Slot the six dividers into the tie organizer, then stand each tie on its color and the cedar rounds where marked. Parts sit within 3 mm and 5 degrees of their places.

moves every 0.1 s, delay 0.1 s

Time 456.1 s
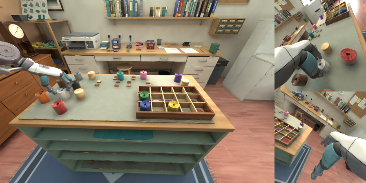C538 R644526299500600500508500600119t521486652i530630654m506630655e670552199 L388591366502600501414502448047t521477653i530410655m506410655e332543249 E504538

L509470499
L518462498500499500500e502491506
L533464497500498500500e503489509
L544470496500498500500
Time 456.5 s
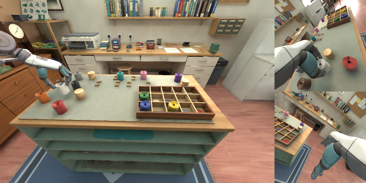C538 R644526299500600500508500600119t521486652i530630654m506630655e670553199 L393579366502600501415502448047t522477653i530411655m506410654e332542250 E504538

L553482495499498500500
L555489495500498500500
L556496495500498499500
L557499495500498499500e509497520
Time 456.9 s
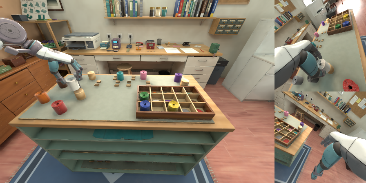C538 R644525299500600500508500600119t521486652i530630654m506630655e670552199 L414572364501600501416501445047t522477653i530411655m506410654e334539255 E504538

L557500495500498499500e510496521
L558500495500498499500e512497524
L557501494500498499500e514497526
L557501494500498500500
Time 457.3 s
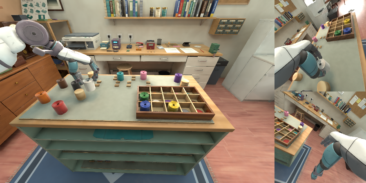C538 R644526299500600500508500600119t521486652i530630654m506630655e670552199 L438572362502600500418502442047t522477653i530411655m506410654e339538265 E504538

L557499495500498500500
L557499495500498500500
L557500495500498499500e524495533
L557500495501498499500e526494533
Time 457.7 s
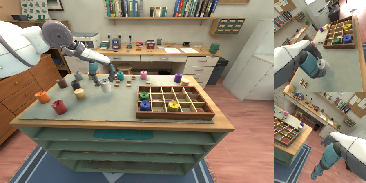C538 R644526299500600500508500600119t521486652i530630654m506630655e670552199 L460572360501600500420501440047t522477653i530411655m506410654e346537277 E504538

L557500494501498499500e526494532
L557501494e529495533
L557499495500498500500e534493535
L557499495500498500500e537495535
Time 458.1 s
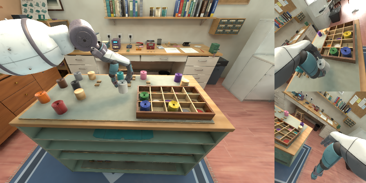C538 R644526299500600500508500600119t521486652i530630654m506630655e670552199 L484572357502600501422502438047t522477653i530411655m506410654e357535291 E504538

L557501494500498500500e539496534
L557501494500498499500e541494532
L557501495501498499500e542493530
L555502495501498500500e545495529
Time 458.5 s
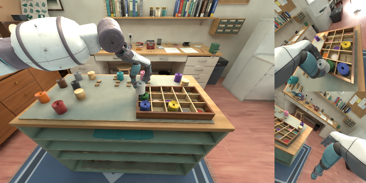C538 R644526299500600500508500600119t521486652i530630654m506630655e670552199 L507572355502600500424501435047t522477653i530411655m506410654e373532305 E504538

L550505495e542498525
L541508496500498500500e534499519
L527511497
L514511499
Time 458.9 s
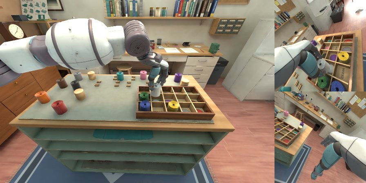C538 R644526299500600500508500600119t521486652i530630654m506630655e670552199 L526575353501600500425501433047t522477653i530411655m506410654e390531315 E504538

L505507499
hold
L500500500
hold
hold
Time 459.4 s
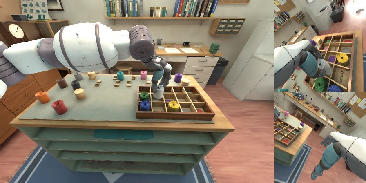C538 R644526299500600500508500600119t521486652i530630654m506630655e670552199 L528577353501600501426502433047t522477653i530411655m506411654e394532317 E504538

hold
L499508500501500500500
L499517500t500492499i500505499m500503500
L499526499t500493499m500502500
L500528500i500504499
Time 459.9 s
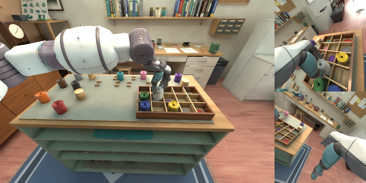C538 R644526299500600500508500600119t521486652i530630654m506630655e670553199 L528580353501600502426502433047t522477653i530411655m506410654e393534317 E504538

L500525500t500494499e499511500
L500517500
L500507500
hold
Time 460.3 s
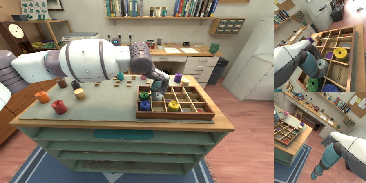C538 R644526299500600500508500600119t521486652i530630654m506630655e670552199 L528590353501600502426502433047t522478653i530410654m506410655e393539317 E504538

Lt500495500
hold
L500501500i500503500
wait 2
Lt500497500i500502500m500501500
Lt500501500i500500499m500501500
Lm500499500
Lt500501500i500499500
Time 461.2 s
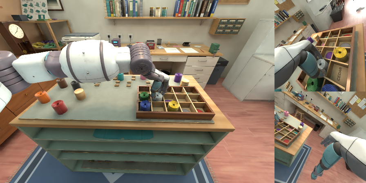C538 R644526299500600500508500600119t521486652i530630654m506630655e670552199 L528590353501600502426502433049t522479654i530410654m505410655e393539317 E504538

Lt500501500i500499500m500498500
Li500498500
L500500500t500506500i500495500m500495500
L500498500t500510500i500491501m500491500
L500491500t500511499i500491500m500491499
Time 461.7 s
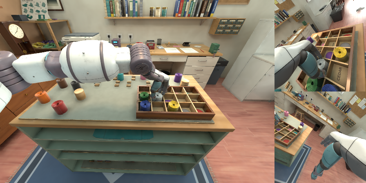C538 R644526299500600500508500600119t521486652i530630654m506630655e670552199 L528590353501600502426502433057t522482654i530405654m505406655e393539317 E504538

L497483501t500505500
L484478507t500499500m500497500
L469478515t500497500e476489487
L457484521e468492482
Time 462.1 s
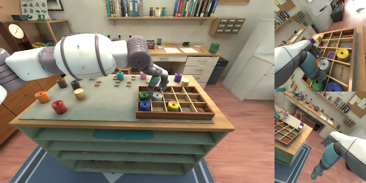C538 R644526299500600500508500600119t521486652i530630654m506630655e670552199 L524584355501600502425502433070t522488653i530398654m505398654e391537316 E504538

L451491523e465496479
L448497525
L448498525
L448500524
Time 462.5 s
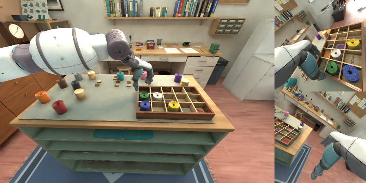C538 R644526299500600500508500600119t521486652i530630654m506630655e670553199 L505580364502600502425502433069t522487653i530398654m505397655e378535308 E504538

L448499525500499500500e472502478
L448500525e475500479
L448499525e476501479
L448501524e479504481
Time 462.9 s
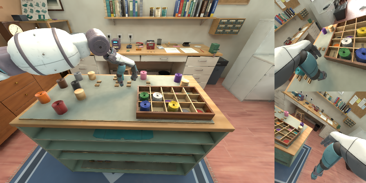C538 R644526299500600500508500600119t521486652i530630654m506630655e670553199 L484580374502600502426503433069t522487653i530398654m505397655e366537299 E504538

L448500525500499501500e481504482
L449500525e485503485
L449499525e486503485
L449500524e488503487
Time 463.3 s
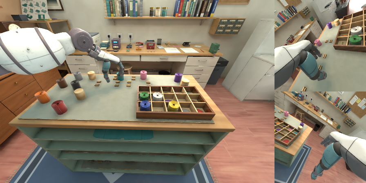C538 R644525299500600500508500600119t521486652i530630654m506630655e670552199 L463580384501600501426502432069t522487653i530398654m505397655e358538292 E504538

L448500524e490503489
L448501524500499500500e492503491
L448500525e494502493
L448500525e496502495
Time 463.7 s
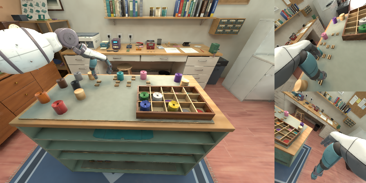C538 R644526299500600500508500600119t521486652i530630654m506630655e670553199 L442580394502600501427502432069t522487653i530398654m505397655e354540287 E504538

L449500524e498502498
L449500524500499501500e500502500
L448501524e502502503
L448500525e504502504
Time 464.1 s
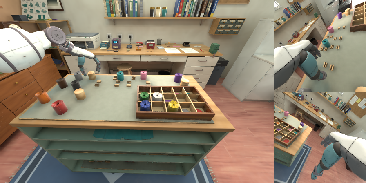C538 R644526299500600500508500600119t521486652i530630654m506630655e670553199 L421580405502600501427502432069t522487653i530398654m505397655e353541286 E504538

L448501524e506501507
L449501524501499501500e507500508
L451504524e510499512
L456506521
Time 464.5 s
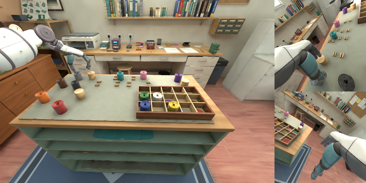C538 R644526299500600500508500600119t521486652i530630654m506630655e670552199 L400580415502600502428502431069t522487653i530398654m505397655e355541289 E504538

L463509518
L475512511
L488512507
L496509502
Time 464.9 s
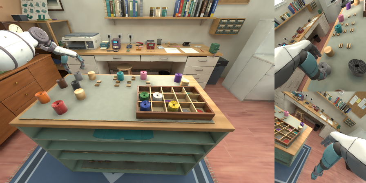C538 R644526299500600500508500600119t521486652i530630654m506630655e670552199 L386584421502600502428502431069t522487653i530398654m505397655e360542293 E504538

hold
L500500500
hold
hold
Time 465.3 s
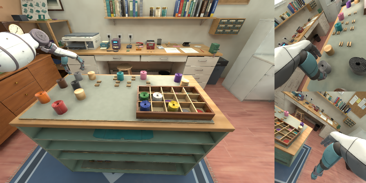C538 R644526299500600500508500600119t521486652i530630654m506630655e670553199 L386586421501600502428502431069t522487653i530398654m505397655e360543294 E504538

hold
L500507501499499500500t500496500i500504500m500504500
L500514501t500495500i500505500m500505500
L501516501499500499500t500495500i500505500m500505500
L500512501t499496500i500505500m500505500
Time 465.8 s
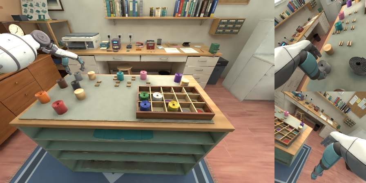C538 R644526299500600500508500600119t521486652i530630654m506630655e670553199 L386589422501600501428501430063t522484653i530401654m505401655e360544294 E504538

L500506500t499496500i500505500m500505500
Lt500496500i500505500m500505500
Lt500496500i500504500m500505500
Lt500496500i500504500m500505500
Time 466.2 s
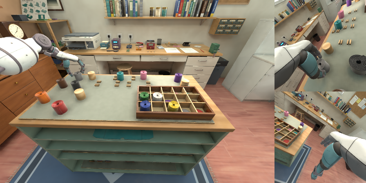C538 R644526299500600500508500600119t521486652i530630654m506630655e670552199 L386592422502600501428502431052t521479653i530407654m505407655e361546294 E504538

Lt500501500i500504500m500505500
Lt500498500i500501500m500501500
Lt500494499i500501500m500500499
Lt501489499i500503500m500501499
